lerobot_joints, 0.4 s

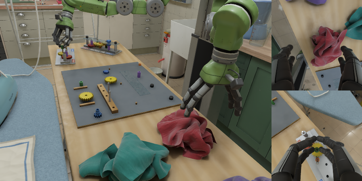R joints 22 32 46 20 67 -105 52, 701 -297 92, 37 45 -81, 77 -63 0, 0, tips 18 -6 146, 18 7 146, -18 13 147, -18 -13 147. L joints 49 -6 95 22 122 145 -125, 377 536 123, 0 0 -100, 95 -32 0, 126, tips 18 74 147, 18 -74 147, -18 -74 147, -18 74 147. Torso joints 704. Base. Camera 787 893 454, -37 -79 -49, -91 40 4
{"right_j1.pos": 22.0, "right_j2.pos": 31.8, "right_j3.pos": 46.5, "right_j4.pos": 20.3, "right_j5.pos": 67.0, "right_j6.pos": -105.3, "right_j7.pos": 52.1, "right_grip.pos": 0, "right_thumb_x.pos": 18.4, "right_thumb_y.pos": -6.3, "right_thumb_z.pos": 145.9, "right_index_x.pos": 18.4, "right_index_y.pos": 6.9, "right_index_z.pos": 145.6, "right_middle_x.pos": -18.4, "right_middle_y.pos": 12.8, "right_middle_z.pos": 147.0, "right_ring_x.pos": -18.4, "right_ring_y.pos": -13.4, "right_ring_z.pos": 146.8, "left_j1.pos": 48.9, "left_j2.pos": -6.2, "left_j3.pos": 95.4, "left_j4.pos": 22.2, "left_j5.pos": 122.4, "left_j6.pos": 144.8, "left_j7.pos": -125.1, "left_grip.pos": 100, "left_thumb_x.pos": 18.4, "left_thumb_y.pos": 74.0, "left_thumb_z.pos": 146.6, "left_index_x.pos": 18.4, "left_index_y.pos": -74.1, "left_index_z.pos": 146.5, "left_middle_x.pos": -18.4, "left_middle_y.pos": -74.1, "left_middle_z.pos": 146.5, "left_ring_x.pos": -18.4, "left_ring_y.pos": 74.1, "left_ring_z.pos": 146.5, "t1.pos": 704.4, "forward.pos": 0.0, "left.pos": 0.0, "turn_left.pos": 0.0}

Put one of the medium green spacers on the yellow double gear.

{"right_j1.pos": 22.0, "right_j2.pos": 31.8, "right_j3.pos": 44.1, "right_j4.pos": 20.6, "right_j5.pos": 66.0, "right_j6.pos": -103.0, "right_j7.pos": 49.9, "right_grip.pos": 0, "right_thumb_x.pos": 18.4, "right_thumb_y.pos": -5.2, "right_thumb_z.pos": 144.6, "right_index_x.pos": 18.4, "right_index_y.pos": 4.7, "right_index_z.pos": 144.5, "right_middle_x.pos": -18.4, "right_middle_y.pos": 6.0, "right_middle_z.pos": 144.6, "right_ring_x.pos": -18.4, "right_ring_y.pos": -6.9, "right_ring_z.pos": 144.5, "left_j1.pos": 48.9, "left_j2.pos": -6.2, "left_j3.pos": 95.4, "left_j4.pos": 22.2, "left_j5.pos": 122.4, "left_j6.pos": 144.8, "left_j7.pos": -125.1, "left_grip.pos": 100, "left_thumb_x.pos": 18.4, "left_thumb_y.pos": 74.0, "left_thumb_z.pos": 146.6, "left_index_x.pos": 18.4, "left_index_y.pos": -74.1, "left_index_z.pos": 146.5, "left_middle_x.pos": -18.4, "left_middle_y.pos": -74.1, "left_middle_z.pos": 146.5, "left_ring_x.pos": -18.4, "left_ring_y.pos": 74.1, "left_ring_z.pos": 146.5, "t1.pos": 704.4, "forward.pos": 0.1, "left.pos": 0.0, "turn_left.pos": 0.0}
